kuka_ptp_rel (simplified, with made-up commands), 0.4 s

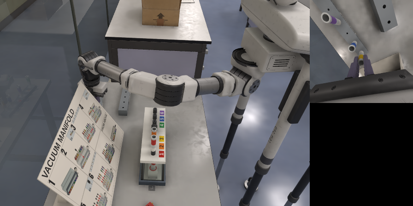R joints -29 102 98 77 77 85 66, 838 -99 83, 0 0 -100, -92 39 0, 13. Torso joints 578. Base. Camera 704 794 827, -11 -76 -64, -99 12 3

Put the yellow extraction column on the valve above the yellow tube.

PTP_REL {A1 -1.68, A2 5.58, A3 -5.43, A4 0.62, A5 -4.16, A6 6.09, A7 6.49}
GRIP(0.2)
